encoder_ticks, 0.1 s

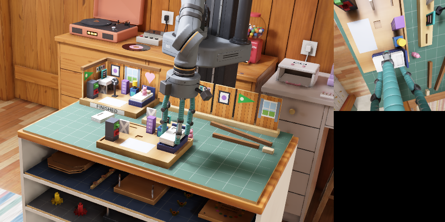R joints -49 5 53 79 -18 58 66, 486 412 76, 0 -5 -100, -59 -80 4, 69. Torso joints 836. Base. Camera 1374 1336 681, -62 -68 -38, -76 65 7
1491,2110,2645,2952,1843,2712,2798,69,836,0,0,2048

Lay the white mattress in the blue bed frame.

1491,2110,2650,2952,1845,2707,2800,64,836,0,0,2048
